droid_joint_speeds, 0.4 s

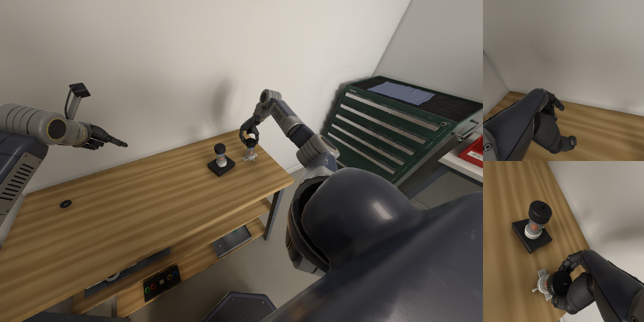R joints 58 77 -62 41 79 -80 -48, 563 -518 107, -17 -8 -98, 89 42 -19, 44, tips 14 15 125, 24 73 126, 6 73 125, -9 40 59, -21 39 53. L joints 10 86 -62 60 51 -68 77, 700 -23 276, 16 -55 -82, -95 -32 3, 37, tips 15 -11 125, 15 -82 125, 7 -43 74, -10 -40 66, -21 -39 59. Torso joints 560. Base. Head -41 44. Camera 97 -56 605, 54 -47 -70, -65 -76 0

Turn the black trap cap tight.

[0.20, -0.08, -0.26, 0.69, -0.78, 0.20, 2.44, 0.70, 0.002, 0.000, 0.000, 0.000, 0.000, 0.000, 0.000, 0.000, 0.000, -0.002, 0.002, -0.003, -0.001, 0.003, -0.003, 0.00, 0.00, 0.00, 0.00, 0.00, 0.00, 0.00, 0.61, 0.000, 0.000, 0.000, 0.000, 0.000, 0.000, 0.000, 0.000, 0.000, 0.000, 0.000, 0.000, 0.000, 0.000, 0.000, -0.001, 0.000, 0.000, 0.000, 0.00, 0.00]
